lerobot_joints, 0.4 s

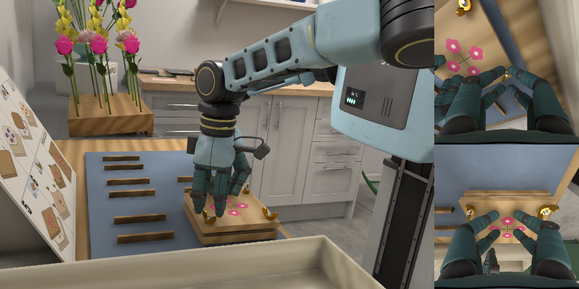R joints 57 42 -66 119 -105 83 70, 395 -57 68, 1 34 -94, -100 2 0, 22, tips 19 -19 131, 19 19 131, -19 19 131, -19 -19 131. L joints 110 17 -119 94 -72 67 130, 457 40 81, 0 1 -100, 49 87 1, 3, tips 19 9 131, 19 -9 131, -19 -9 131, -19 9 131. Torso joints 648. Base. Camera 674 623 376, -34 -90 -28, -94 33 9
{"right_j1.pos": 56.6, "right_j2.pos": 42.4, "right_j3.pos": -65.7, "right_j4.pos": 118.6, "right_j5.pos": -104.6, "right_j6.pos": 83.0, "right_j7.pos": 70.2, "right_grip.pos": 20, "right_thumb_x.pos": 18.5, "right_thumb_y.pos": -19.2, "right_thumb_z.pos": 130.9, "right_index_x.pos": 18.6, "right_index_y.pos": 18.9, "right_index_z.pos": 130.8, "right_middle_x.pos": -18.6, "right_middle_y.pos": 19.5, "right_middle_z.pos": 131.2, "right_ring_x.pos": -18.6, "right_ring_y.pos": -19.5, "right_ring_z.pos": 130.8, "left_j1.pos": 109.7, "left_j2.pos": 16.8, "left_j3.pos": -119.1, "left_j4.pos": 94.3, "left_j5.pos": -71.7, "left_j6.pos": 67.0, "left_j7.pos": 129.6, "left_grip.pos": 2, "left_thumb_x.pos": 18.9, "left_thumb_y.pos": 9.3, "left_thumb_z.pos": 131.1, "left_index_x.pos": 18.6, "left_index_y.pos": -9.4, "left_index_z.pos": 131.3, "left_middle_x.pos": -18.6, "left_middle_y.pos": -9.0, "left_middle_z.pos": 131.0, "left_ring_x.pos": -18.6, "left_ring_y.pos": 9.2, "left_ring_z.pos": 131.2, "t1.pos": 647.8, "forward.pos": 0.0, "left.pos": 0.0, "turn_left.pos": 0.0}

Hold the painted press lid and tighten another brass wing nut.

{"right_j1.pos": 55.4, "right_j2.pos": 42.7, "right_j3.pos": -66.2, "right_j4.pos": 118.1, "right_j5.pos": -105.3, "right_j6.pos": 81.5, "right_j7.pos": 69.4, "right_grip.pos": 28, "right_thumb_x.pos": 19.5, "right_thumb_y.pos": -21.2, "right_thumb_z.pos": 131.9, "right_index_x.pos": 18.6, "right_index_y.pos": 26.9, "right_index_z.pos": 133.8, "right_middle_x.pos": -18.6, "right_middle_y.pos": 19.6, "right_middle_z.pos": 131.2, "right_ring_x.pos": -18.6, "right_ring_y.pos": -19.3, "right_ring_z.pos": 130.8, "left_j1.pos": 108.7, "left_j2.pos": 15.6, "left_j3.pos": -121.1, "left_j4.pos": 93.4, "left_j5.pos": -71.9, "left_j6.pos": 64.7, "left_j7.pos": 142.1, "left_grip.pos": 2, "left_thumb_x.pos": 19.0, "left_thumb_y.pos": 9.4, "left_thumb_z.pos": 130.8, "left_index_x.pos": 18.6, "left_index_y.pos": -9.3, "left_index_z.pos": 131.4, "left_middle_x.pos": -18.6, "left_middle_y.pos": -9.5, "left_middle_z.pos": 131.3, "left_ring_x.pos": -18.6, "left_ring_y.pos": 8.8, "left_ring_z.pos": 131.1, "t1.pos": 646.7, "forward.pos": 0.0, "left.pos": 0.0, "turn_left.pos": 0.0}
